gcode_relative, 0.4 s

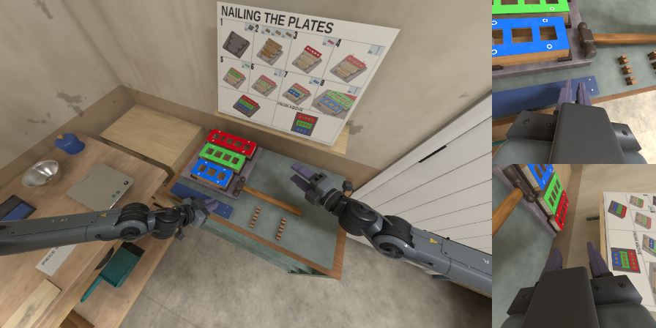R 525 -119 231, 70 67 -26, 19 18 96, 50. L 428 169 80, 57 -41 -71, -59 -81 0, 14. Base. Head 8 58. Camera 228 10 729, 53 7 -85, 14 -99 0

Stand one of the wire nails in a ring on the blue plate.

T2 G91 G1 X-1.9 Y0.6 Z-5.6
